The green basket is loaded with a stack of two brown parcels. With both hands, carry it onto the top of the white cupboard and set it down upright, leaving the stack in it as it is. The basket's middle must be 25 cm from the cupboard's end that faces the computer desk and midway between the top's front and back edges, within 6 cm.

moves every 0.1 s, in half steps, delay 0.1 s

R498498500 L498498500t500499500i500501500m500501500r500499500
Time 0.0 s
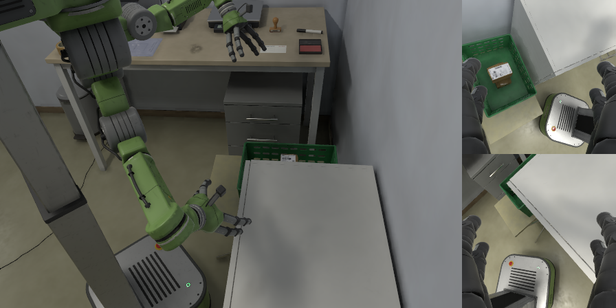C543 R480690398536564568569532435126t518426647i518574647m482574647r482426647e421642423 L503658542542571444445470422126t518574647i518426647m482426647r482574647e415619531

R501498502498496500500t500506500i500494500m500494500r500506500 Lt500494500i500506500m500506500r500494500
R509496506494488501500t500512500i500489500m500489500r500511500 L498500501502498500500t500488500i500512500m500512500r500488500
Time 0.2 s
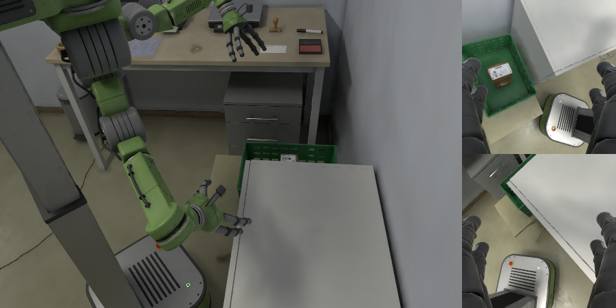C543 R481690399535564568569532435126t518427647i518572647m482572647r482428647e421642422 L503658542542571444445470422126t518572647i518428647m482428647r482572647e415619532

R519492515486476499500t500511500i500489500m500489500r500511500 L499504506504496499500t500489500i500512500m500512500r500488500
R529490524480466499500t500509499i500489499m500490499r500511499 L500504508504494499500t500491500i500511500m500511500r500489500
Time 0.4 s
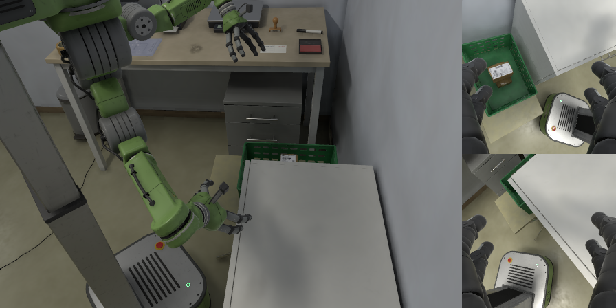C543 R482689400529567568575529440111t518437647i518564647m482564647r482436647e422642421 L503658543543572445446471420110t518563647i518437647m482437647r482563647e414620531

R538488532476458498500t500506500i500489500m500489500r500511500 L502506511506492499500t500494500i500511500m500511500r500489500
R540486539472454495500t500505500i500489500m500489500r500511500e511496480 L503506513507492498500t500495500i500511500m500511500r500489500
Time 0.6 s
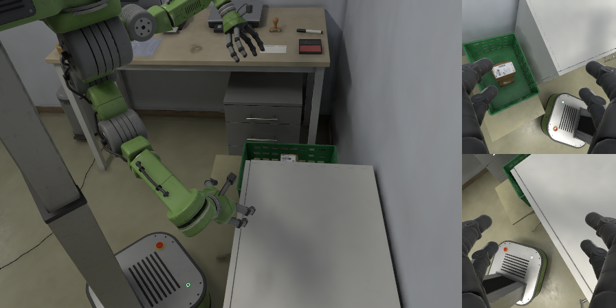C543 R486689404519573565583523450100t518441647i518557647m482558647r482443647e422642419 L504659544544573448449473418100t518559647i518443647m482443647r482557647e414621531

R539486542471454493500t500506500i500488500m500488500r500512500e512492484 L503508513507492498500t500495500i500511500m500511500r500489500
R538486546473456493500t500507500i500489500m500489500r500511500e514494487 L501508515508492500500t500493500i500511500m500511500r500489500
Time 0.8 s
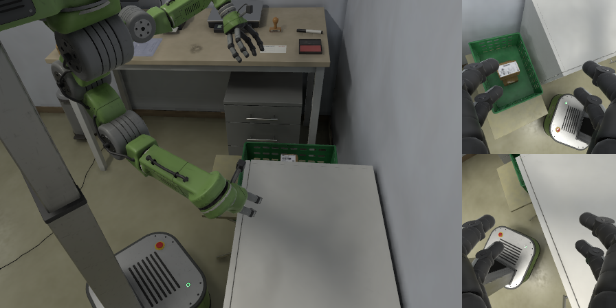C543 R491687408509580559591517463090t518444647i518551647m482551647r482449647e423641417 L504660545546574451451475416090t518556647i518450647m482450647r482550647e413622531

R535486550475458492500t500508500i500489500m500489500r500511500e515498489 L501506515508492500500t500492500i500511500m500511500r500489500
R531486551476458490500t500508500i500488500m500488500r500512500e516496494 L502506515509490498500t500491500i500512500m500512500r500488500
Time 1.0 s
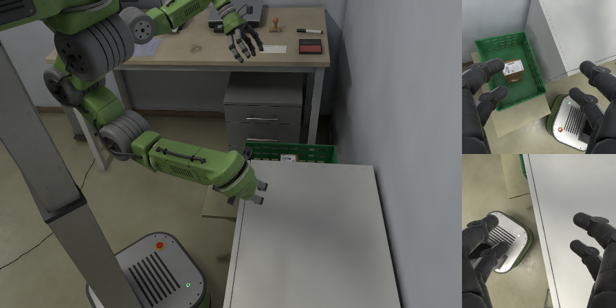C543 R495686413502585552597512477079t518449647i518544647m482544647r482456647e425641416 L505661547547576455453478414079t518551647i518456647m482456647r482544647e413623530

R528486552476460488500t500508500i500489500m500489500r500511500e516496496 L503508513507490498500t500491500i500511500m500511500r500489500
R528488552478464488500t500509500i500495500m500495500r500505500 L501508513507492498500t500491500i500505500m500505500r500495500
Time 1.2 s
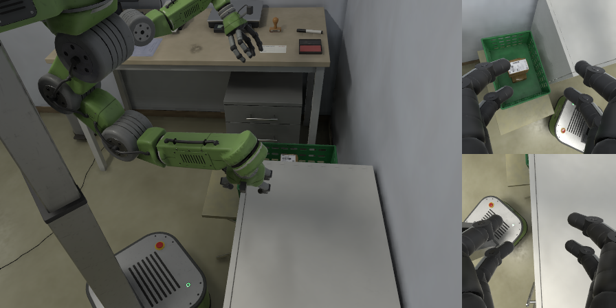C543 R498685418498590544599507491067t518454647i518537647m482537647r482463647e427640416 L506662549550576459457481412067t518545647i518463647m482463647r482537647e412624530

R526488554478464488500t500509500i500496500m500496500r500504500 L501506513507492498500t500492500i500504500m500504500r500496500
R498498500500500500500t500510500 L498498500500500500500t500490500
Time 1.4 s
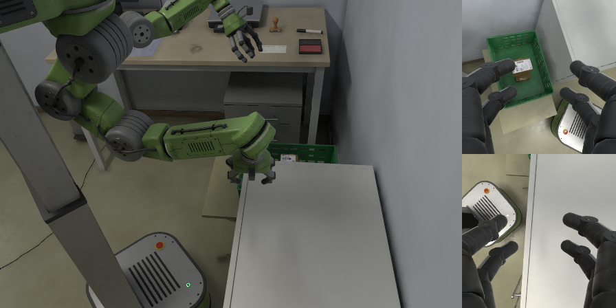C543 R501684424496593536600503504059t518460647i518535647m482535647r482465647e429641415 L506663551551577462459483410059t518540647i518465647m482465647r482535647e412625529

Rt500502500i500493499m500493499r500507499 Lt500498499i500507499m500507499r500493499
Rt500501500i500493499m500493499r500507499 Lt500498499i500507499m500507499r500493499
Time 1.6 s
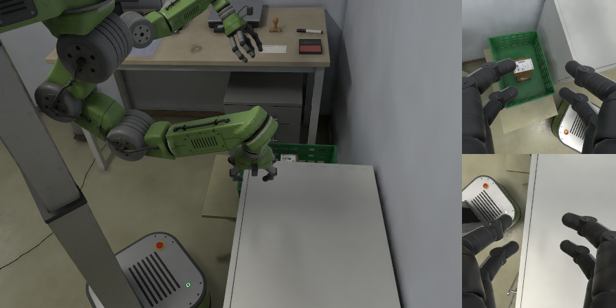C543 R500685421497592540600504498052t518464647i518533647m482533647r482467647e428640415 L506663550550577460458482411052t518535647i518467647m482467647r482533647e412625529

Rt500501499 Lt500499499
hold
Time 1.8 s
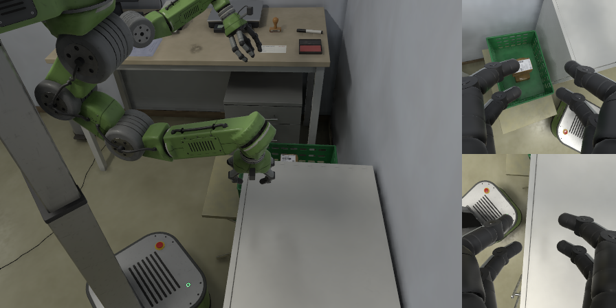C543 R500685421497592540600504497048t518464647i518528646m482529646r482472646e428640415 L506662550550577460458482411048t518536646i518472646m482472646r482528646e412625529

Rt500503500i500505501m500504501r500495501 Lt500498501i500495501m500495501r500505501
R504500501499498498500 L498500501t500498501
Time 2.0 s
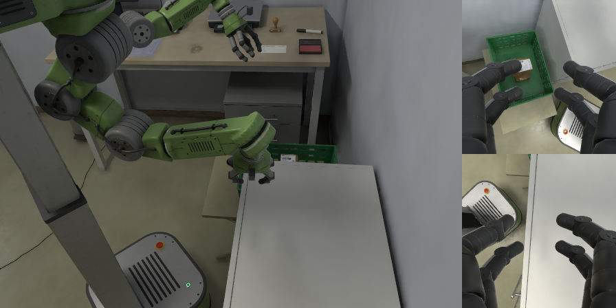C543 R500685421497592540600504497047t518466646i518528646m482528646r482472646e428640415 L506662550550577460458482411047t518534646i518472646m482472646r482528646e412625530

R514498503495494497500 L497502503502498499500
R531494508489488493500i500502500m500502500r500498500 L501504506504496499500i500498500m500498500r500502500
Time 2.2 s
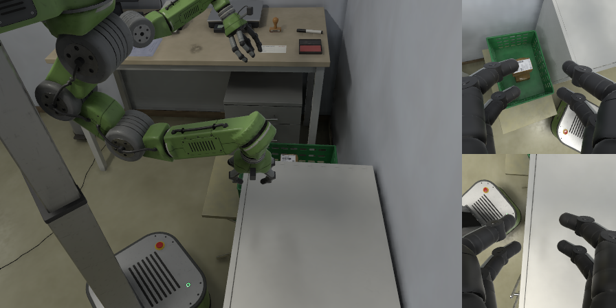C543 R501685422497592538600503499050t518467646i518532647m482532647r482468647e429641415 L506663550551577461458482411050t518533647i518468647m482468647r482532647e412625529

R548492514484482490500 L502504509506494499500
R563492522479478487500 L503508513506492499500
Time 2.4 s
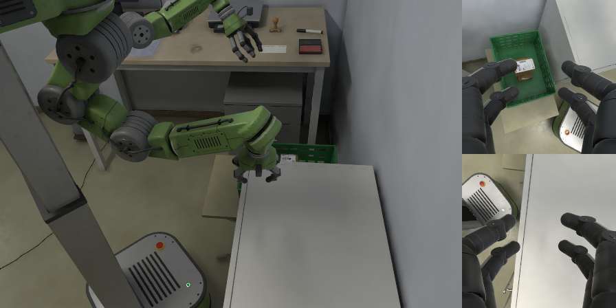C543 R506684423498594533600500506050t518467647i518533647m482532647r482467647e433641415 L506663551552578464460484410050t518533647i518467647m482467647r482533647e412626529

R569492531477476484500 L502510515507490498500
R568488541477474484500 L502510517509488498500
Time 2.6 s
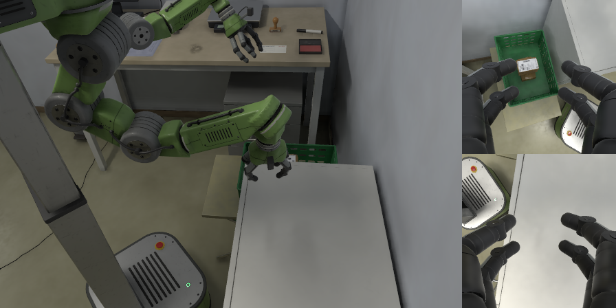C543 R514684426500597525599496515050t518467647i518533647m482533647r482467647e439642415 L507665553553578467463487408050t518533647i518467647m482467647r482533647e411627529

R564486551477472484500e557512520 L502510517509488498500e497506495
R556488559477472484500 L502510515509490498500
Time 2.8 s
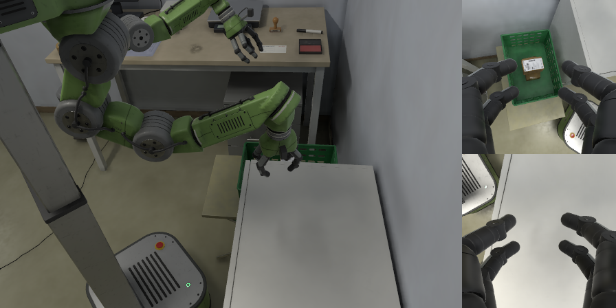C543 R521683431503599516596493526050t518467647i518533647m482533647r482467647e445643417 L508666555555579472467490406050t518533647i518467647m482467647r482533647e411628528

R548488565479472487500 L502510515509490498500
R538486573479472487500 L504506517509490496500
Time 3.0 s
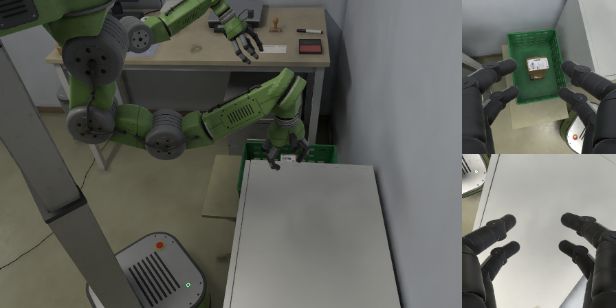C543 R527682437506599509593491536050t518467647i518533647m482533647r482467647e451643420 L508667557556579477470493405050t518533647i518467647m482467647r482533647e410629527

R529490577479472485500 L502510517509490498500
R519490581479472485500 L502510517509488498500
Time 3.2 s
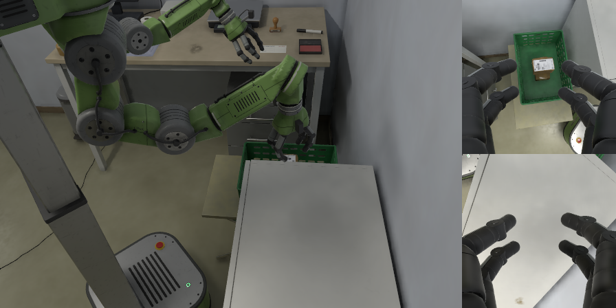C543 R531681445510599501588490547050t518467647i518533647m482533647r482467647e454643424 L509668559558579481474496404050t518533647i518467647m482467647r482533647e410630527

R511490581479472487500 L502510517509488498500
R504490583481470487500 L502510515509490498500
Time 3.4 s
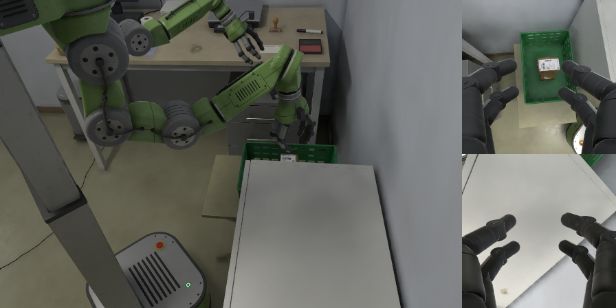C543 R533680454515599494582491556050t518467647i518533647m482533647r482467647e456643429 L510670561559580486478499402050t518533647i518467647m482467647r482533647e410631526

R500492584481470487500 L502510515509490496500
R494492583479472487500 L502510515509490496500
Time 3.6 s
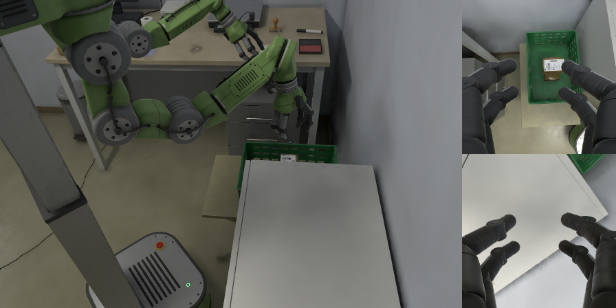C543 R533679463520597489575492566050t518467647i518533647m482533647r482467647e457643434 L510671563560579491482503402050t518533647i518467647m482467647r482533647e409632525

R490492584479472487500 L504510516509490498500
R485492585481472487500 L504510517509488498500
